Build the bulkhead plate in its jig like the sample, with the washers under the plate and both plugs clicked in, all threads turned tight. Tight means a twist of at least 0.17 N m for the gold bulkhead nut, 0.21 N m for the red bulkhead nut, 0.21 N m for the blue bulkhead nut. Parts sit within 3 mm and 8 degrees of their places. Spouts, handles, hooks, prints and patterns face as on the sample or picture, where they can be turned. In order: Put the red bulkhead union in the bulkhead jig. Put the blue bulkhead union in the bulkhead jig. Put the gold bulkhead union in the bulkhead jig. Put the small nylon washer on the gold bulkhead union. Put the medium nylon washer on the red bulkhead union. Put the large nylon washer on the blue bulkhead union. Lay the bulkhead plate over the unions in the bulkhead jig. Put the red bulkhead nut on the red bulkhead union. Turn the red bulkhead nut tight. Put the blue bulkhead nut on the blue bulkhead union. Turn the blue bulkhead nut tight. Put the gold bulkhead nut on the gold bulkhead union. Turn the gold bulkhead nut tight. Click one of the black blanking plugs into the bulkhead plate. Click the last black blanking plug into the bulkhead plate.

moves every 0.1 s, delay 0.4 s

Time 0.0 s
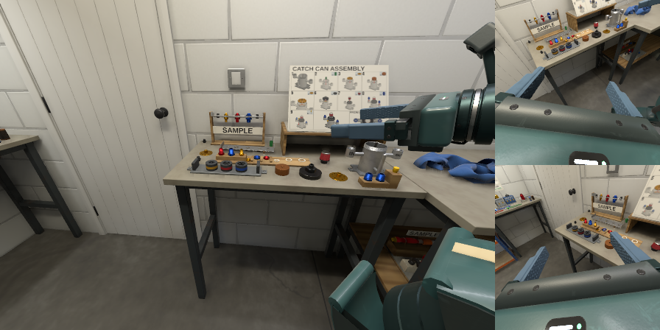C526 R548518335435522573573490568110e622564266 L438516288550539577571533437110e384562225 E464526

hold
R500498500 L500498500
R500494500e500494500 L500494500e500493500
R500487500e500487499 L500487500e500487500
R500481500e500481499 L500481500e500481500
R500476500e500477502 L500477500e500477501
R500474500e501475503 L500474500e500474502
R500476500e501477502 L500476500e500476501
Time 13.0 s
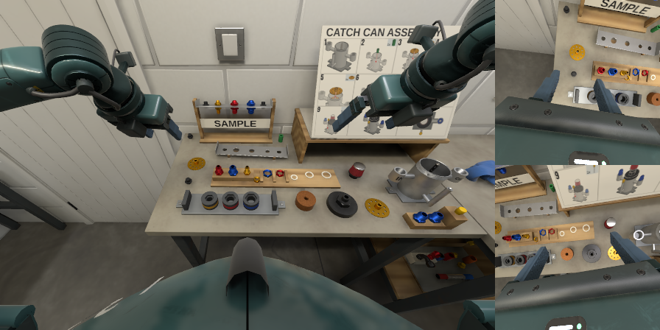C545 R564556336495587549599500511110e629528272 L455567342506587549599500488057e383529281 E500546

L529540513
L522538510500501500500
L513530506500501499500
L506521503
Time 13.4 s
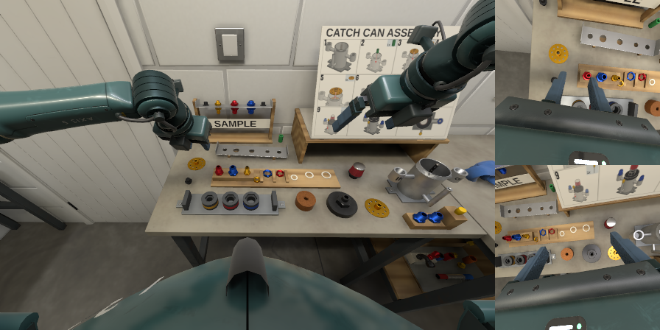C545 R564556336495587549599500511110e629528272 L471583349506587548599501486040e396533295 E500546

L502510501
L500503500
hold
hold
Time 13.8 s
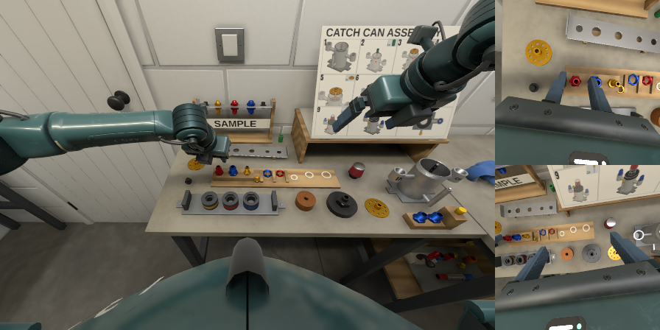C545 R564556336495587549599500511110e629528272 L480598353508588548599500485040e405541302 E500546

L500505500500501501493
L500510500
L500511500
L500510499e500502500
L500509499e500502500
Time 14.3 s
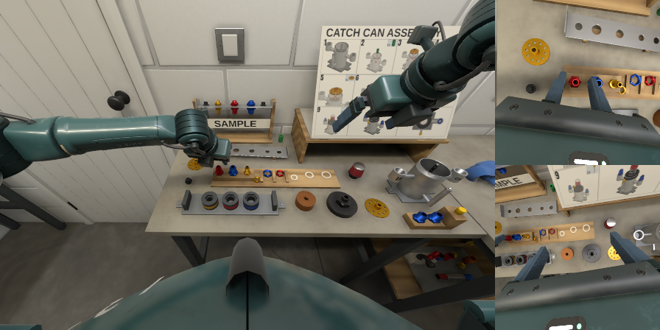C545 R564556336494587549599500511110e630528272 L480599353508587548599500484040e405543302 E500546

L500507500e500502500
L500507500
L500505500
L500504500
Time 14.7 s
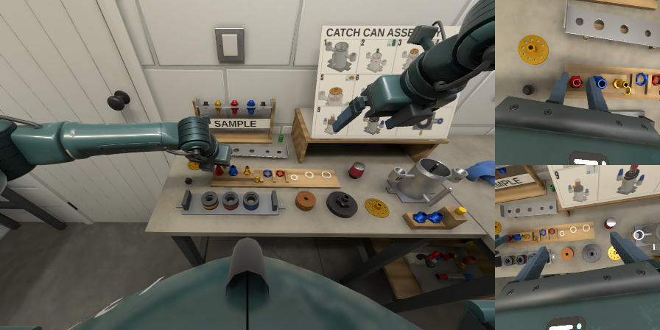C545 R564556336495587549599500511110e630528272 L480604353507588548599501484033e406544302 E500546

L500503500
hold
hold
L500500500500500500467
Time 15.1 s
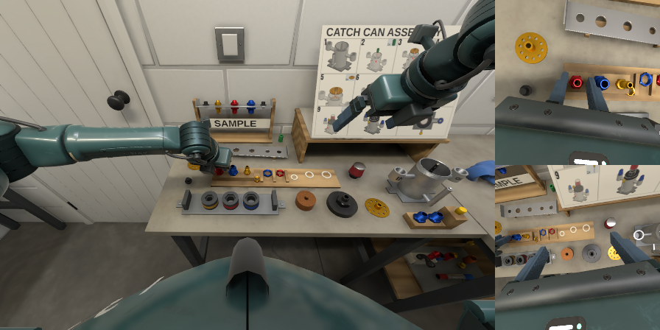C545 R564556336494587549599500511110e629528272 L480606353508588548599500484033e406545302 E500546

hold
hold
hold
hold
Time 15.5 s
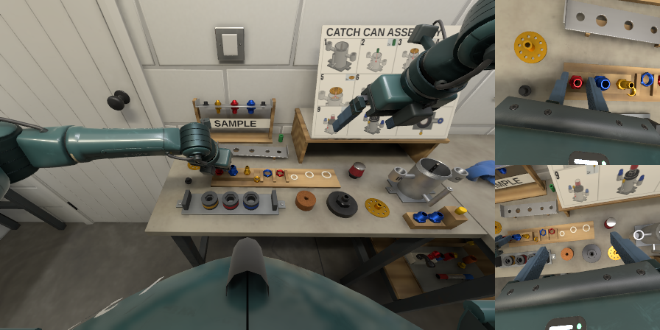C545 R564556336494587549599500511110e629528272 L480607353508588548599500484032e406546302 E500546

hold
L500492500
L500483499
L503477493
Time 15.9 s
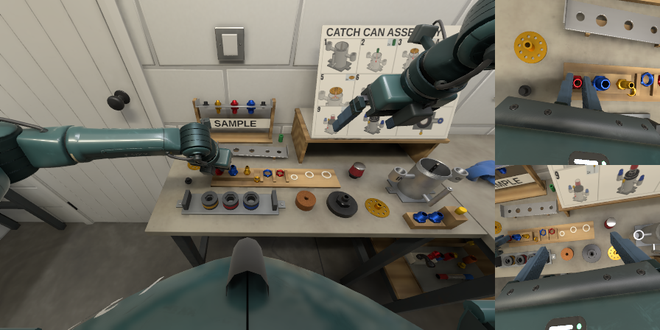C545 R564556336494587549599500511110e629528272 L480607353508588548599500484017e406546302 E500546

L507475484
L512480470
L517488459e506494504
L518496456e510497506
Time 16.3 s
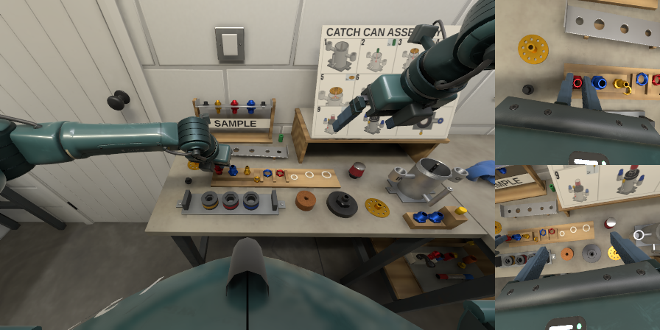C545 R564556336494587549599500511110e630528272 L480602353508587548599500484017e405544302 E500546

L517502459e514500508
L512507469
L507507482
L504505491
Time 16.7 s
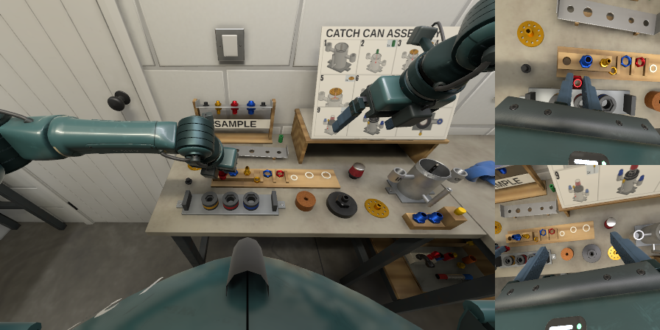C545 R564556337494587549599500511110e630529272 L486596339508587548599500483017e407542303 E500546

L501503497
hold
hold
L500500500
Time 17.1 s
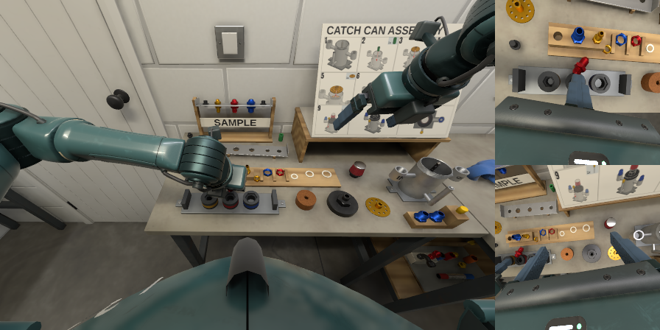C545 R564555336494587549599500511110e629528272 L491596327507587548599501484000e411541305 E500546

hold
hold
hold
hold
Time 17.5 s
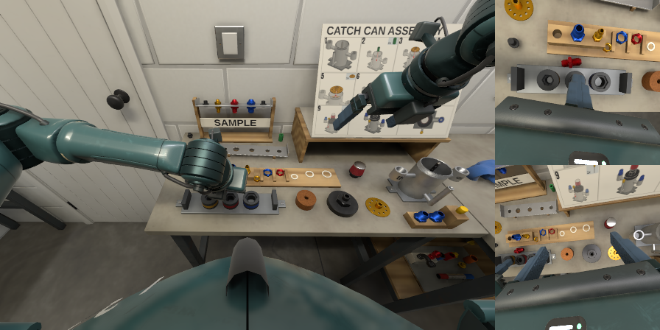C545 R564555336494587549599500511110e629528272 L491597327507588548599501484000e412541306 E500546

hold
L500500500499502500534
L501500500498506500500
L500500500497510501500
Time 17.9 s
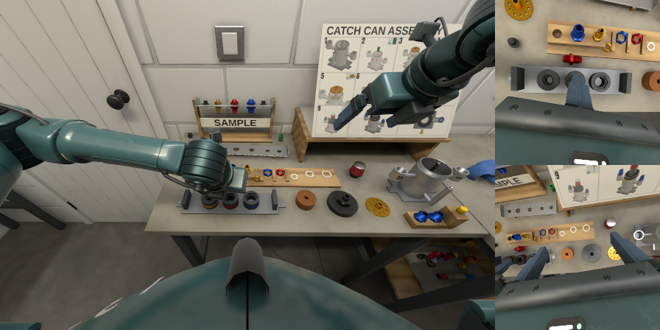C545 R564555336494587549599500511110e629528272 L491597327507588548599501484000e412541306 E500546

L500501501495514501500
L500502503494518502500
L499503505492522503500
L497504507491527505500
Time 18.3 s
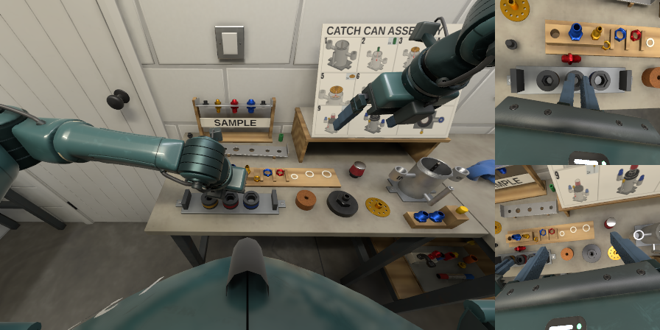C545 R564555336494587549599500511110e629528272 L491597327510589545597500478017e411541305 E500546

L495505510491530506500
L493506513492530507500
L492507514492531508500
L492508514493532510500
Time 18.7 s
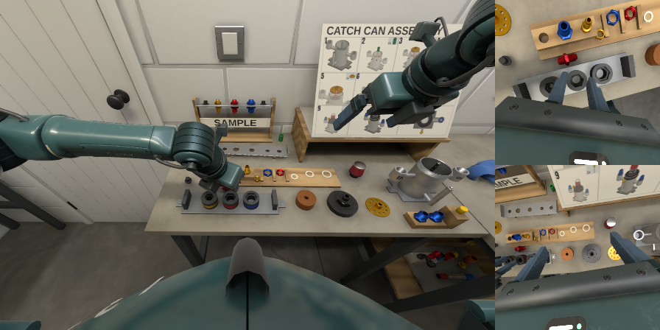C545 R564555336494587549599500511110e629528272 L491598328518593532587500450034e407540303 E500546

L493509513494531510500
L493509511496528509500
L494509509497525508500
L495507506498521507500
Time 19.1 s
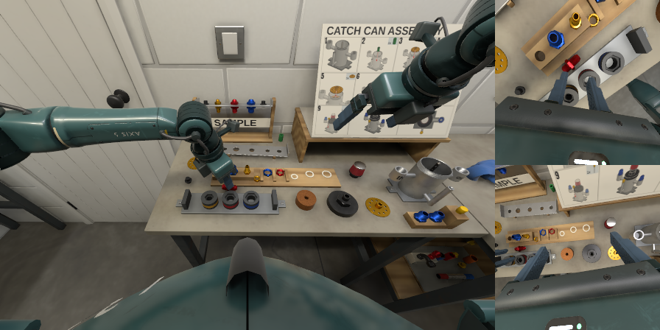C545 R564555336495587549599500511110e629528272 L488601334517598511556500417034e407539303 E500546

L497506504499516506500e511497505
L498506502500511505500e507496503
L499505501501507503500
hold
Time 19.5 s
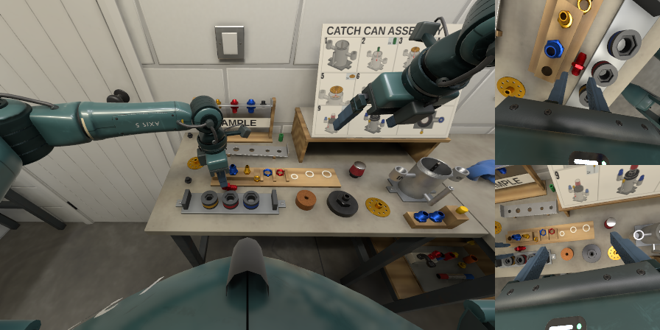C545 R564555336495587549599500511110e629528272 L485604338506600501519499402034e413539306 E500546

L500501500
hold
hold
L500505499500501500494
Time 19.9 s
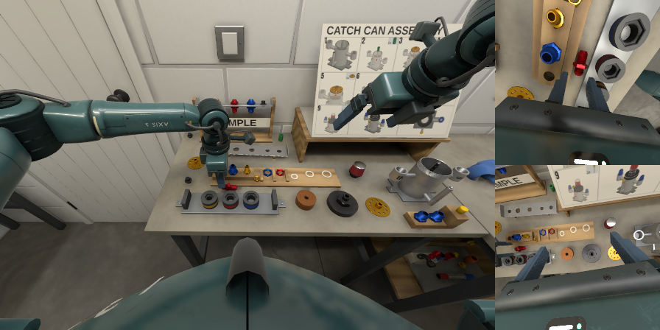C545 R564555336494587549599500511110e629528272 L484607339500600500504500400034e416538308 E500546

L500510499
L500512499
L500510500
L500508500
L500507500
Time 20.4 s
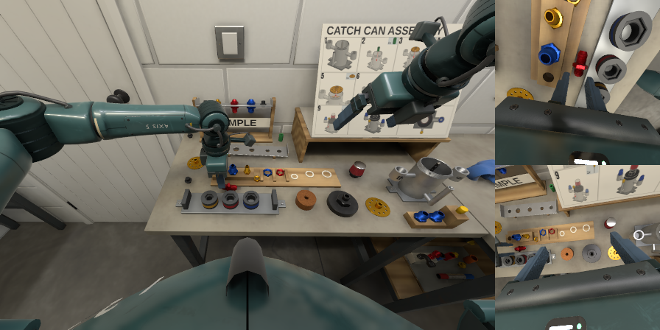C545 R564555336494587549599500511110e629528272 L484608339500600500503500400028e416539308 E500546

L500506500
L500504500
L500503500
L500502500
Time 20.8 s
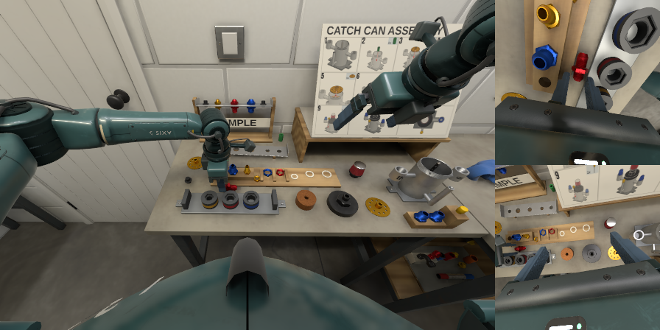C545 R564555336494587549599500511110e629528272 L484612339500600500503500400028e417541308 E500546

L500502500
L500501500500501500472
hold
hold
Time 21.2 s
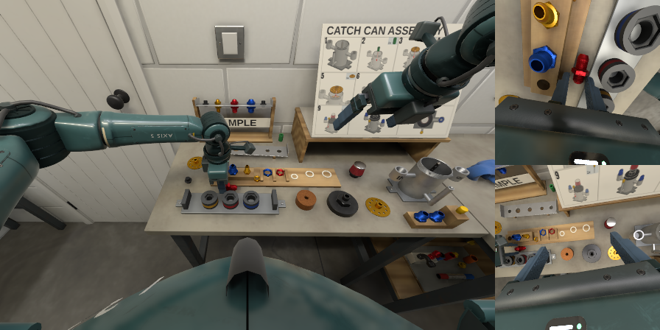C545 R564555336494587549599500511110e629528272 L484614339500600500503500400028e417542308 E500546

hold
hold
hold
L500491500
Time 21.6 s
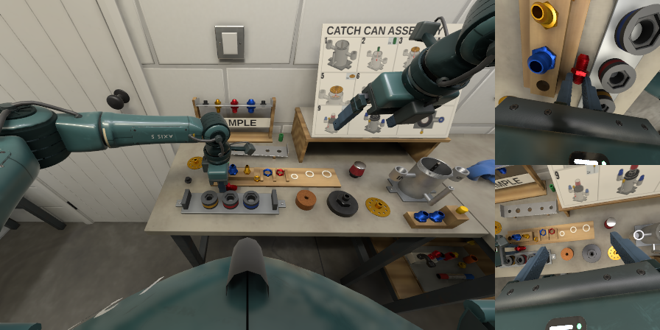C545 R564555336494587549599500511110e629528272 L484614339500600500503500400017e417543308 E500546

L500483500500499500500
L499482500500495500500
L497485501500491500500
L496490502499485500500
L495493503500478500500
L493494504500472500500
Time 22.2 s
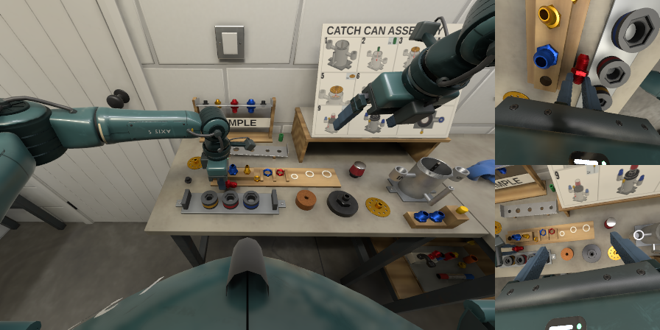C545 R564555336494587549599500511110e629528272 L484610339500600500504500400017e417541308 E500546

L491494504500467500500
L489495505500463500500
L488496505500460500500
L486496506500459500500e491495495
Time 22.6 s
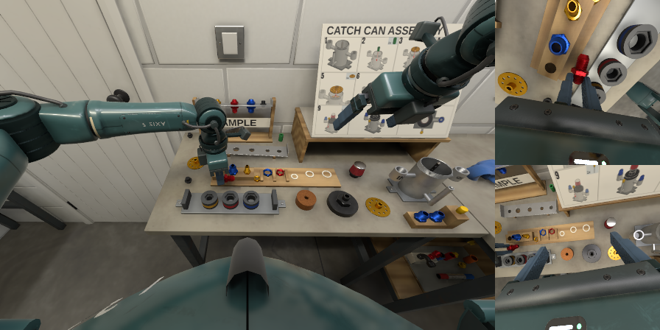C545 R564555336494587549599500511110e629528272 L482606340500600500530500405017e415539307 E500546

L486497506500459500500
L486499507500459501500
L487501506500459501500
L488503505500460500500
